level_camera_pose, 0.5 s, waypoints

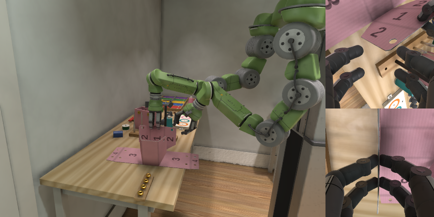R -31 362 1023, 0 100 0, -12 0 -99, 0, tips 19 -6 146, 18 5 146, -18 3 145, -18 -8 145. L 101 356 1011, -47 82 32, -68 -57 46, 45, tips 19 30 147, 18 -30 147, -18 -31 147, -18 31 147. Base. Camera 487, 1 25 97, 100 -2 0
R492591506500600500488500401000t500500500i500500500m500500500r500500500 L525589503453582532432443546045t500500500i500500500m500500500r500500500 B500500500

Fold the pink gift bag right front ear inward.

Rt500530479i500459468m500461469r500540469 L526598506453582532432443546046
